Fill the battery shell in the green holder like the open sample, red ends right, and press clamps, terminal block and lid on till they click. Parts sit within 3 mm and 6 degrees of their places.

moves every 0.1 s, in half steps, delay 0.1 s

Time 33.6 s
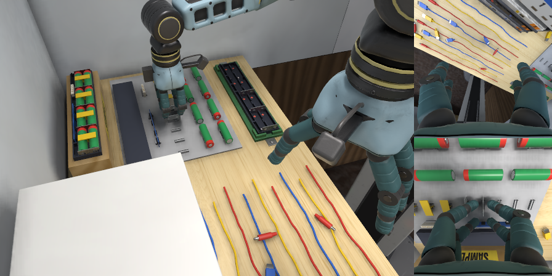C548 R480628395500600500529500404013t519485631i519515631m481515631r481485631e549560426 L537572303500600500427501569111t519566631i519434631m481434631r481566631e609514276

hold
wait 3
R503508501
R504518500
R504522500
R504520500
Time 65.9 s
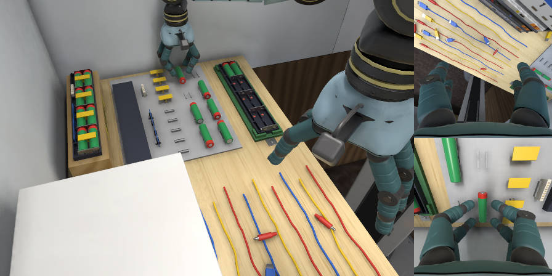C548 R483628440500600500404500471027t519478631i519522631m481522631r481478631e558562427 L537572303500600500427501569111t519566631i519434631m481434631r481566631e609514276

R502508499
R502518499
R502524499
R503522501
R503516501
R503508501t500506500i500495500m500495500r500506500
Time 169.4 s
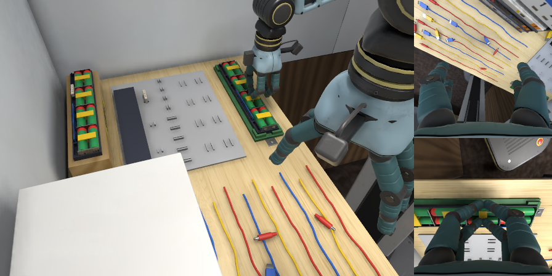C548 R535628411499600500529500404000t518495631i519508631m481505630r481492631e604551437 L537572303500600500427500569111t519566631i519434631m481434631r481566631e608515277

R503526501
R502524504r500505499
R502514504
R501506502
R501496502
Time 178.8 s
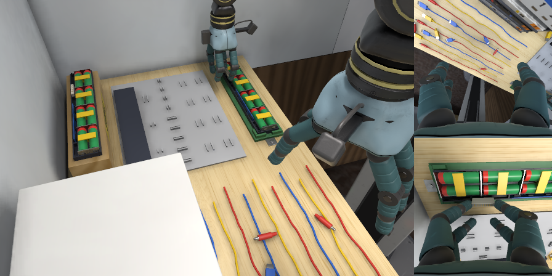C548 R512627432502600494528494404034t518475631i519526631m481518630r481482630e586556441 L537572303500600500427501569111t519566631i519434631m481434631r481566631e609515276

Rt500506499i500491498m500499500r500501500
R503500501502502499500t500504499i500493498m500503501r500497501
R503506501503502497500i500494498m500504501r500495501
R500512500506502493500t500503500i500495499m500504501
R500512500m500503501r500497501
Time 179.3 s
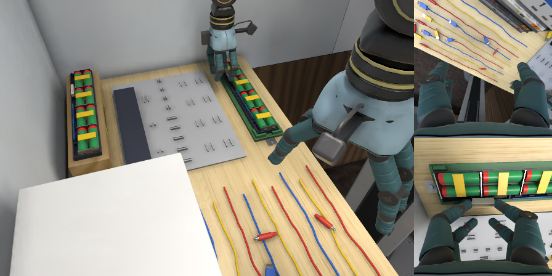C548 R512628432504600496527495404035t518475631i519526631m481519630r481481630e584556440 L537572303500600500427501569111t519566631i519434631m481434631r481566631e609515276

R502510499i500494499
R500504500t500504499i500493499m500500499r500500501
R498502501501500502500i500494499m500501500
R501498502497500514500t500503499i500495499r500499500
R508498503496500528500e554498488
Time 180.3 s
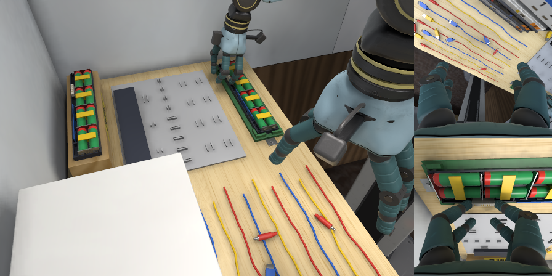C548 R513629432479598496528502404034t518475631i519526631m481521630r481480630e598555437 L537572303500600500427501569111t519566631i519434631m481434631r481566631e609515276

Rt500507498i500489497m500495499r500505499
Ri500490498m500497500r500503500
Rt500505499i500492498m500501500r500499500
Rt500504500i500493499m500503501r500497501
Rt500503500i500494499m500504501r500496501
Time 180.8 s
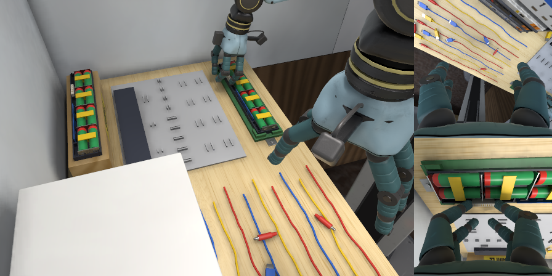C548 R513629432478598496528502404034t518476631i519526631m481517629r481483630e599555436 L537572303500600500427501569111t519566631i519434631m481434631r481566631e609515276

Ri500495499r500496501
Rt500502499i500496499r500498500
Rt500501500i500499500m500499500r500501500
Rt500499500i500501500m500499500r500501500
Rt500497500i500503500m500502500r500499500
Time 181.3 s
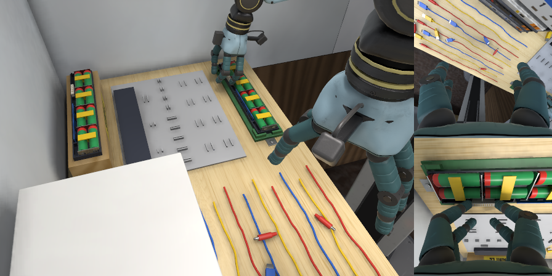C548 R513629432478598496528502404036t518474632i519527632m481520630r481481630e599555436 L537572303500600500427501569111t519566631i519434631m481434631r481566631e609515276

Rt500495500i500505500m500505500r500496500
Rt500495499i500505499m500509500r500491500
Rt500497500i500502500r500491501
Rt500499500m500506501
Ri500499500
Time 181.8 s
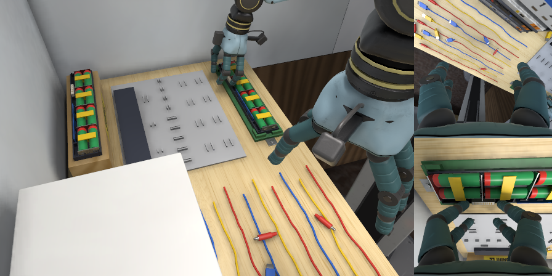C548 R513629432478598496528502404046t518469631i519531631m481527630r481473631e599555436 L537572303500600500427501569111t519566631i519434631m481434631r481566631e609515276

R502492499t500501500i500499500r500498500
R502486499498498501500m500501500
R504482500494498507500
R506484500492496512500
R506488500
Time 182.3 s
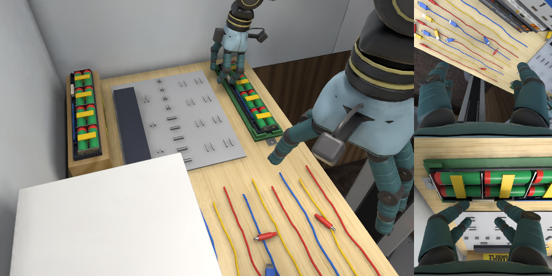C548 R513627432476597493529500404044t518470631i519531631m481530631r481470631e600554437 L537572303500600500427501569111t519566631i519434631m481434631r481566631e609515276

hold
R503496501499500503500
Rt500506500i500495500m500495500r500505500
hold
Rt500506500i500495500m500495500r500505500
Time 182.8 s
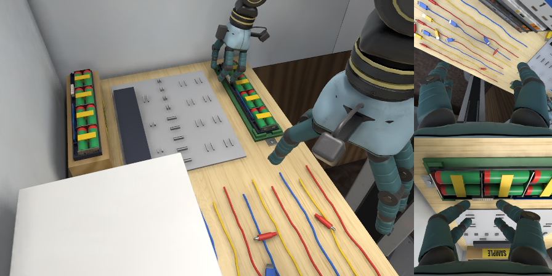C548 R513626432473596492529500404038t518474631i519528631m481527631r481473631e602553437 L537572303500600500427501569111t519566631i519434631m481434631r481566631e608515276

Rt500506500i500494500m500495500r500505500
Rt500506500i500494500m500495500r500505500
Rt500506500i500494500m500495500r500505500
Rt500506500i500494500m500495500r500505500
Rt500506500i500494500m500495500r500505500
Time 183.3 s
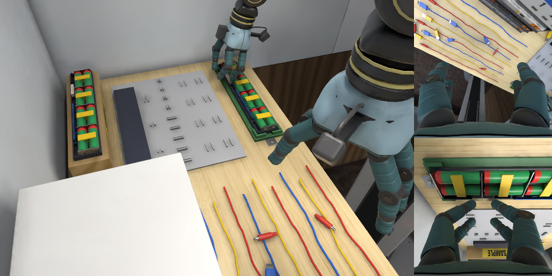C548 R513626432473596492529500404021t518483631i519520631m481520631r481480631e602553437 L537572303500600500427501569111t519566631i519434631m481434631r481566631e609515276

Rt500506500i500494500m500495500r500505500
Rt500506500i500494500m500495500r500505500
Rt500506500i500494500m500495500r500505500
Rt500506500i500494500m500495500r500505500
Rt500506500i500494500m500495500r500505500
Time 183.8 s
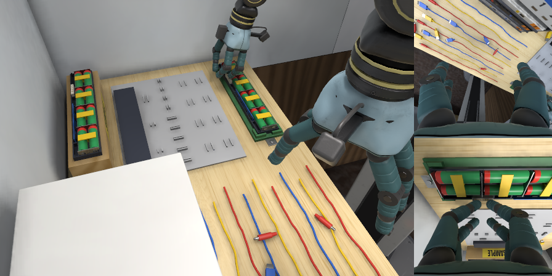C548 R513626432473596492529500404004t518492632i519512631m481513631r481487631e602553437 L537572303500600500427501569111t519566631i519434631m481434631r481566631e609515276

Ri500494500m500495500r500505500
R502500499i500494500m500495500r500505500
R502502499m500495500r500505500
R502506499i500496499m500495500r500505500
R503512501t500504498i500493497m500497498r500504498
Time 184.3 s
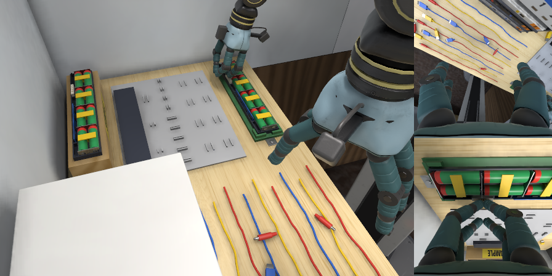C548 R513627432473596492529500404000t518494632i519507632m481507631r481493631e602553437 L537572303500600500427501569111t519566631i519434631m481434631r481566631e609515276

R503518501m500497498
R503524501t500508496i500488494m500492495r500509495
R503526501t500513493i500479489m500483491r500517491
Rt500514493i500478489m500482491r500518491
Rr500517491
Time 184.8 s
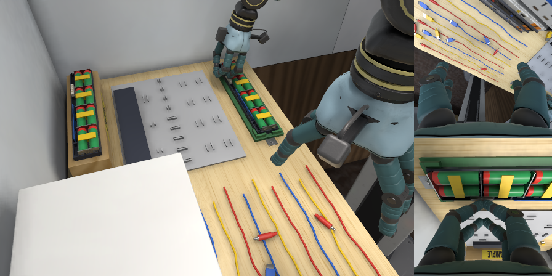C548 R513628432473596492529500404000t518495631i519506631m481506630r481495630e601553437 L538572302500600500427500569111t519566631i519434631m481434631r481566631e608515277

hold
hold
R503516503
R503506503
R503496503
R502486504498502501500e507500495
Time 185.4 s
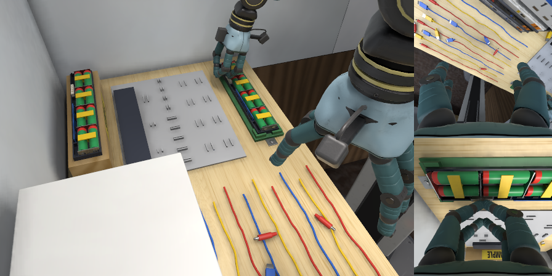C548 R513627432474596492529500404000t518495631i519506631m481505630r481495630e601553437 L537573303500600500427501569111t519566631i519434631m481434631r481566631e608515277

R497482499498506501500
R490482491497514499500t501513494i500480489m500484491r500516491
R478488479496524495500t500499499i500495496m500498498r500503498
R465492469495530493500t500473503i500524502m500525503r500475503
R452496459492536491500t500460502i500544501m500544502r500455502
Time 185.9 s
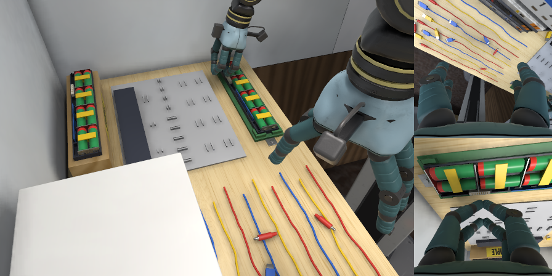C548 R509625429475597492517497402001t518490632i519508631m481509630r481492631e598556434 L537572303500600500427500569111t519566631i519434631m481434631r481566631e609515276

R444498454491540489500t500458499i500545500m500544500r500456500
R437498449493546488500m500530498r500470498
R430496443495548487500
R427496440495550487500e406538442
R423496437495550487500e403530435
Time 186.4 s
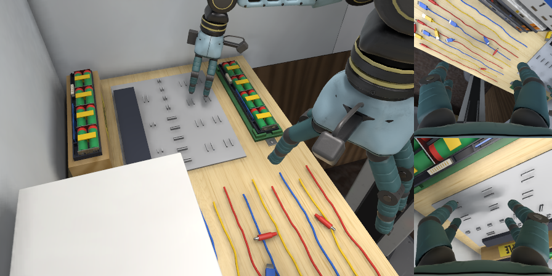C548 R495625418482598494482491402087t518448631i519551631m481551631r481449631e581565426 L537572303500600500427501569111t519566631i519434631m481434631r481566631e609515276

R423498437496552486500
R423496437496552486500
R427498440497552488500
R430496443498552490500
R435496445498552490500
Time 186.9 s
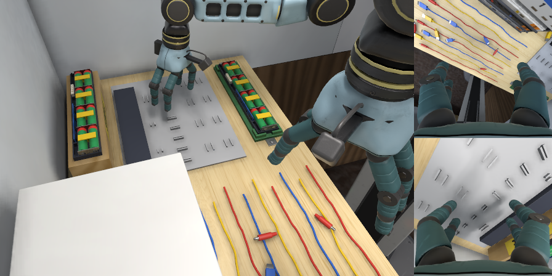C548 R478625404491600497444492417088t518448631i519552631m481552631r481448631e559568411 L537572303500600500427501569111t519566631i519434631m481434631r481566631e609515276

R439496448499550492500
R443496452501548491500
R450498458501546493500
R457496464500542496500
R465498469500540496500
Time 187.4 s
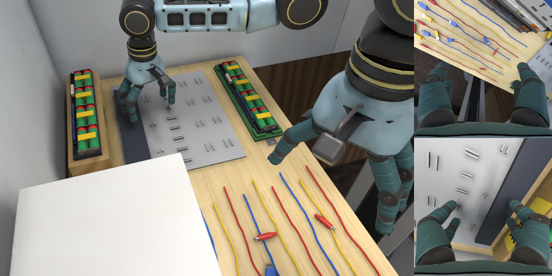C548 R465625394497600499418497443088t518448631i519552631m481552631r481448631e543562400 L537572303500600500427501569111t519566631i519434631m481434631r481566631e609515276

R471502473501536497500
R478506479501534497500
R485512485499528498500
R489514489500524500500
R495514493500518500500
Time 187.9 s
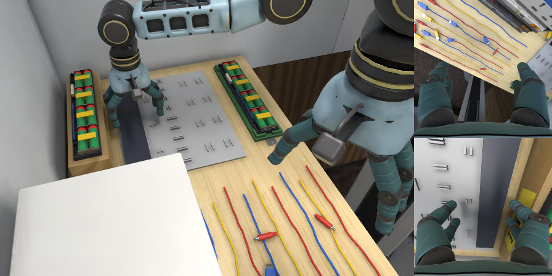C548 R460627390500600500407500464088t518448631i519552631m481552631r481448631e536558396 L537572303500600500427501569111t519566631i519434631m481434631r481566631e609515276

R498512496500514500500
hold
R503502501
hold
hold
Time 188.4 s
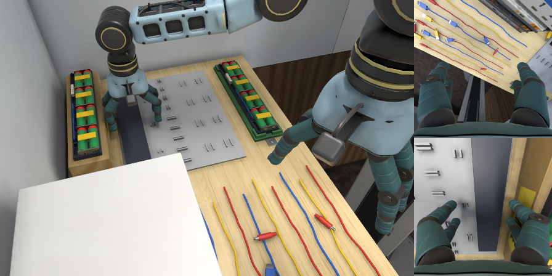C548 R459629389500600500404500471088t518448631i519552631m481552631r481448631e534556395 L537572303500600500427501569111t519566631i519434631m481434631r481566631e609515276

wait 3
R504508500
R504518500
R504522500
R504520500
R504514500
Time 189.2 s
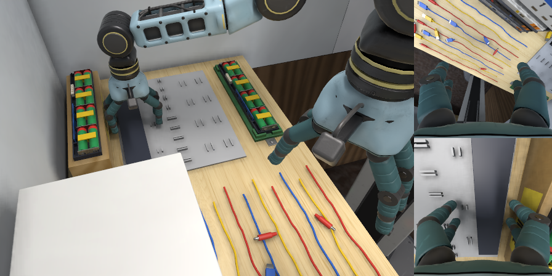C548 R459632389500600500404500471088t518448631i519552631m481552631r481448631e533555395 L537572303500600500427501569111t519566631i519434631m481434631r481566631e609515276

R502508499501500502500t500507500i500493500m500494500r500506500
Rt500513500i500487500m500488500r500512500
Rt500513500m500488500
Rt500513500i500488500m500488500r500511500
Rt500511500i500488500m500488500r500512500
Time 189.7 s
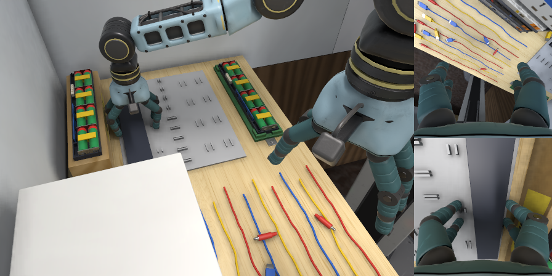C548 R459634389500600500404500471065t518460631i519542631m481542631r481458631e532555395 L537572303500600500427501569111t519566631i519434631m481434631r481566631e609515276

Rt500505500i500494500m500490500r500511500
Rt500504500i500495500m500495500r500505500
Rt500501500i500498500m500499500
Rt500507499i500491499m500491499r500507499
Rt500512498i500483497m500483497r500516497
Rt500515497i500478495m500478495r500520495
Rt500514497e496498510
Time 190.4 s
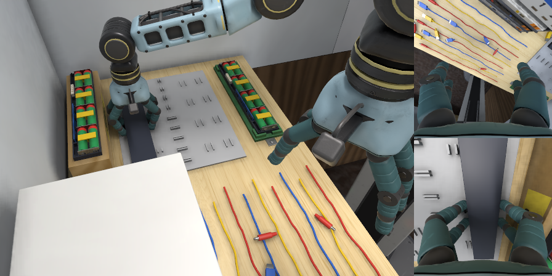C548 R459634389500600500404500471050t518468631i519534631m481534631r481468631e532555395 L537572303500600500427501569111t519566631i519434631m481434631r481566631e609515276

Re493498525
Re491494534
Re490492537
R505494502e490492533
R505490502e494494522
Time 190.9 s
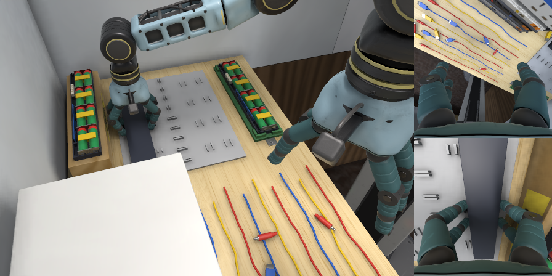C548 R459634389499600501404500471049t518468631i519534631m481534631r481468631e531555400 L537572303500600500427501569111t519566631i519434631m481434631r481566631e609515276

R504480500e499498513
R504470500e502502510
R510462504e513510516
R529462512
R555466522
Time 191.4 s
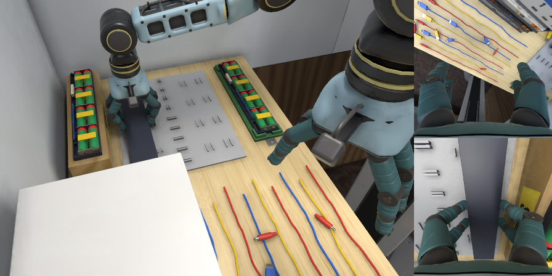C548 R460628390499600500404499471049t518468631i519534631m481534631r481468631e534557406 L537573303501600500427501569111t519566631i519434631m481434631r481566631e609515276

R590472538498500501500
R621482551499500503500
R646490562499500503500
R659496567499500503500
R662498570
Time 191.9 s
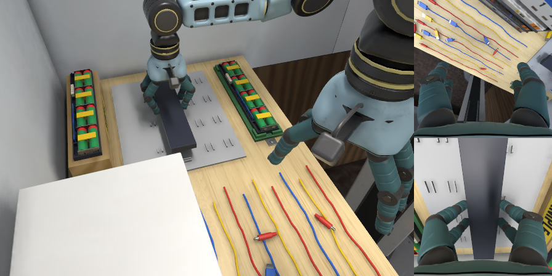C548 R486625400497600499404497471049t518468631i519534631m481534631r481468631e562565421 L537572303501600500427501569111t519566631i519434631m481434631r481566631e609515276

R660498569501500502500
R649500565
R633500559500500500500
R615502551498500501500
R596504542
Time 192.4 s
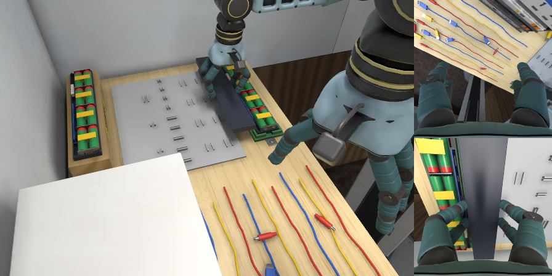C548 R517625414495600499405495470049t518468631i519534631m481534631r481468631e594560431 L537572303501600500427501569111t519566631i519434631m481434631r481566631e608515276

R574506532
R551506522
R531504513
R516504506
R508502503
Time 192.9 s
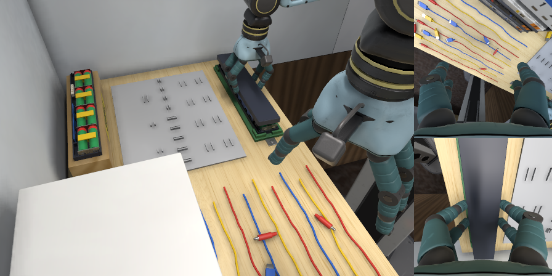C548 R527626418495600498405495471049t518468631i519534631m481534631r481468631e604555433 L537572303500600500427501569111t519566631i519434631m481434631r481566631e608515277

R504502500
hold
hold
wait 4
R503504501
R504510500
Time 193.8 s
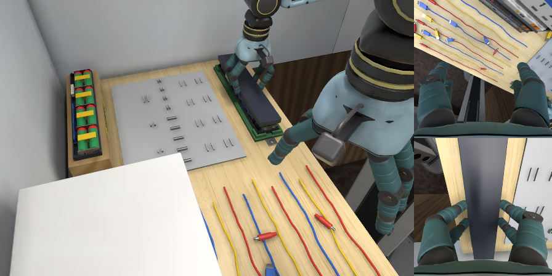C548 R528626418495600498405495471049t518468631i519534631m481534631r481468631e604555432 L537572303500600500427501569111t519566631i519434631m481434631r481566631e608515276

R504512500
R502510499
hold
R497502499
R499502498501500497500
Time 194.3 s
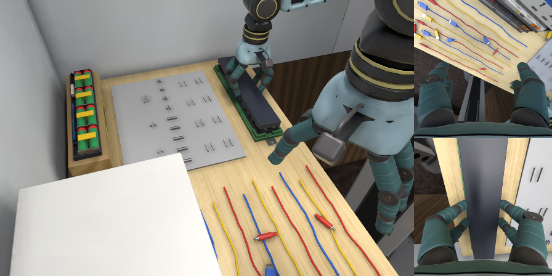C548 R528629418495600498405495471049t518468631i519534631m481534631r481468631e604555432 L537572303500600500427501569111t519566631i519434631m481434631r481566631e608515276

R499502498502500495500
R502504499503500492500
R502504499503500492500
R503504501
R503502501
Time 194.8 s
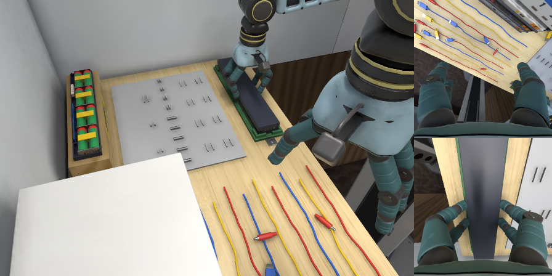C548 R527630418499600500404499471049t518468631i519534631m481534631r481468631e601556432 L537572303500600500427501569111t519566631i519434631m481434631r481566631e608515276

hold
R502500499
Re501504493
hold
hold
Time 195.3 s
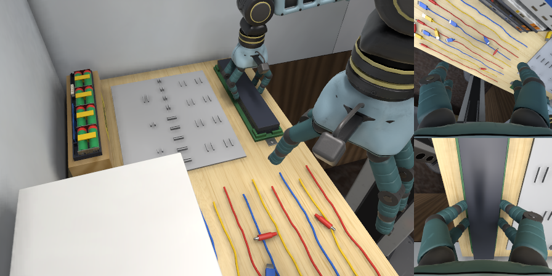C548 R527630418500600500404500471049t518468631i519534631m481534631r481468631e601557431 L537572303500600500427501569111t519566631i519434631m481434631r481566631e608515276

hold
Rt500506499i500489498m500490498r500509498
Rt500501500i500501500m500501500r500501500
Rt500498500i500502500m500502500r500498500
Rt500496500i500504500m500504500r500496500
Rt500496500i500504500m500504500r500496500
hold
Rt500497500i500501500m500501500r500497500
